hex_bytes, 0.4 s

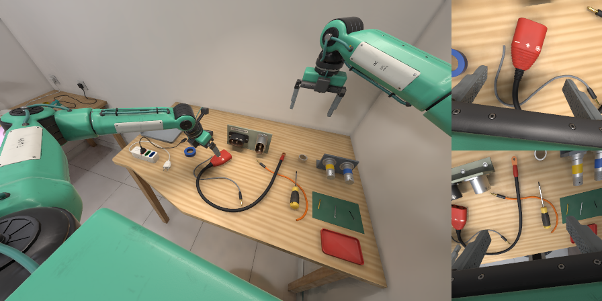R 289 304 500, 0 100 0, 92 0 -40, 110. L -78 517 522, 31 93 22, 74 -9 -66, 110. Camera 652, 0 71 70, 100 0 0

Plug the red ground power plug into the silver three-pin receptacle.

8008008008008008000008B08B586087182F94A000
